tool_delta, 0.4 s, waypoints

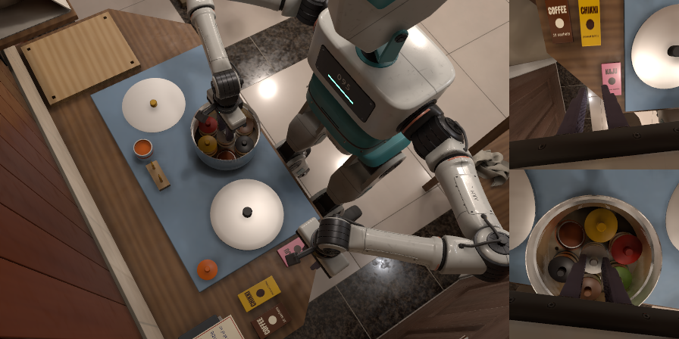R -15 1187 595, 0 100 0, -56 0 83, 28. L 208 1109 202, 0 100 0, -57 0 82, 28. Base. Camera 1259, 6 93 37, 100 -6 0

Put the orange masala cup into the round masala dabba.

R545518450500500531536 L573546520500507500508 B500500500
